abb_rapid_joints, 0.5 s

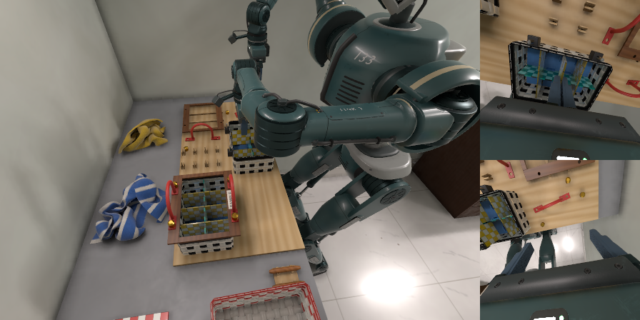R joints -6 138 2 137 124 -53 39, 297 -292 206, 0 0 -100, 0 -100 0, 110. L joints 92 4 -96 95 -89 84 -90, 374 -68 124, -1 0 -100, -2 -100 0, 2. Torso joints 362. Base. Camera 474 541 614, -10 -69 -72, -99 14 0
T_ROB_R: MoveAbsJ [-6.3,138.1,2.2,137.0,123.6,-53.2,39.3], vmax, fine, tool0;
T_ROB_R: g_MoveTo 110.0;
T_ROB_L: MoveAbsJ [91.6,4.1,-96.2,95.3,-88.5,83.6,-90.0], vmax, fine, tool0;
T_ROB_L: g_MoveTo 1.7;
Set_torso [362.0];
Set_base [0.0,0.0,0.0];

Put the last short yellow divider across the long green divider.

T_ROB_L: MoveAbsJ [88.0,3.6,-99.5,94.3,-92.4,80.3,-90.0], vmax, fine, tool0;
T_ROB_L: g_MoveTo 0.0;
